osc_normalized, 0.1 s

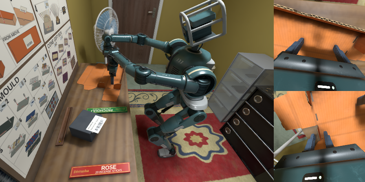R 578 -281 45, -9 2 -100, 10 100 1, 30. L 528 -84 15, 1 0 -100, 9 100 0, 100. Base. Camera 463 786 634, -11 -76 -64, -99 5 11

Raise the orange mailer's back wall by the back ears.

[-0.002, 0.000, -0.031, -0.001, -0.001, -0.006, 0.46, 0.000, 0.000, 0.000, 0.000, 0.000, 0.000, -0.82, 0.000, 0.000, 0.000]
